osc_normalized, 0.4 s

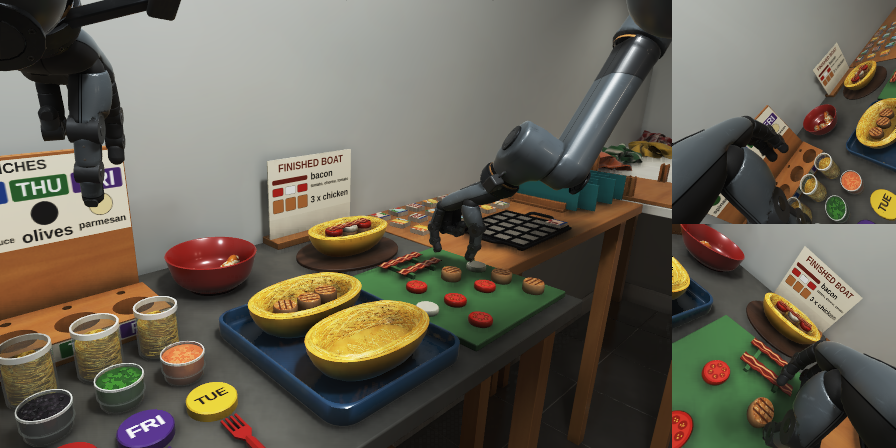R 452 -252 71, 2 0 -100, 100 -7 2, 29, tips 17 15 123, 26 77 125, 6 44 75, -13 40 67. L 480 336 299, 16 -8 -98, -86 47 -17, 75, tips 17 -1 124, 28 -93 125, 6 -92 125, -13 -40 66. Base. Camera 16 506 392, 66 -68 -31, -72 -70 1

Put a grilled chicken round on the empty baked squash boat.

[-0.001, 0.003, -0.133, 0.000, 0.000, 0.000, 0.40, 0.000, 0.000, 0.000, 0.000, 0.000, 0.000, 0.000, 0.000, 0.000, 0.000, 0.000, 0.000, 0.000, 0.000, 0.000, 0.000, 0.000, 0.000, -0.56, 0.000, 0.000, 0.000, 0.000, 0.000, 0.000, 0.000, 0.000, 0.000, 0.000, 0.000, 0.000, 0.000, 0.000, 0.000]
